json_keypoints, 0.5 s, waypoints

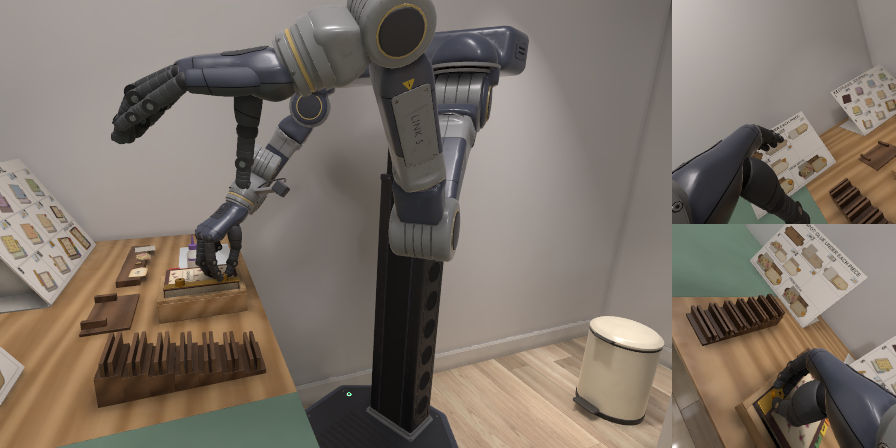R 430 -85 81, 0 1 -100, 100 2 0, 9, tips 16 34 124, 24 58 126, 7 57 125, -10 43 56, -22 42 51. L 599 177 338, 20 -45 -87, -73 52 -44, 96, tips 15 12 123, 21 -106 124, 4 -106 125, -13 -107 122, -28 -104 102. Base. Camera 781 568 371, -69 -67 -25, -70 71 2
{"right": {"points": [430.4, -87.1, 201.1, 416.0, -85.7, 81.1, 444.9, -85.2, 81.1], "thumb": [15.6, 34.1, 124.5], "index": [24.3, 58.5, 125.7], "middle": [6.6, 57.5, 124.9], "ring": [-10.4, 42.5, 56.0], "little": [-22.0, 41.9, 51.0]}, "left": {"points": [574.5, 231.4, 442.1, 556.3, 207.2, 312.3, 641.5, 147.3, 363.4], "thumb": [15.0, 12.0, 123.1], "index": [21.1, -105.6, 124.2], "middle": [4.0, -106.2, 125.3], "ring": [-12.6, -106.9, 121.5], "little": [-28.1, -104.4, 102.2]}, "base": [0.0, 0.0, 0.000]}

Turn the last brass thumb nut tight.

{"right": {"points": [429.6, -85.5, 201.5, 422.1, -79.8, 81.4, 439.2, -90.1, 81.6], "thumb": [17.9, 50.2, 119.2], "index": [21.8, 48.5, 122.2], "middle": [6.0, 50.5, 121.8], "ring": [-10.6, 42.8, 55.7], "little": [-21.6, 41.9, 51.0]}, "left": {"points": [574.8, 232.3, 441.9, 556.6, 208.1, 312.1, 641.8, 148.1, 363.1]}}
